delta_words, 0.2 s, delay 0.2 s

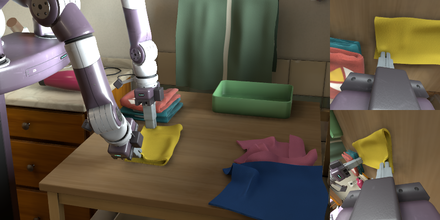R -84 545 1166, 25 70 67, -17 71 -68, 3. L -48 547 1375, 8 100 -3, -33 0 -94, 3. Base. Camera 1383, 0 34 94, 100 1 0

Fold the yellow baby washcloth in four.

R left 2 away 1 open 11 L down 4 away 3 tipleft 1 open 15 B500500500
